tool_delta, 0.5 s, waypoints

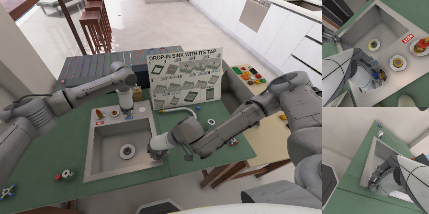R -10 627 238, 0 100 0, -100 0 1, 5, tips 17 40 134, 26 61 136, 6 61 135, -11 44 71. L -188 606 499, -7 90 42, -17 -43 89, 21, tips 16 -32 134, 25 -68 135, 6 -71 136, -11 -45 61. Base. Head -12 50. Camera 1497, 0 77 64, 100 0 0

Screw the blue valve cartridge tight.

R500499504500500500502t500498501i500500500m501500500r500500500 L501501499501472561485t501480494i499506498m500510496r500499499 B500500500 E499499
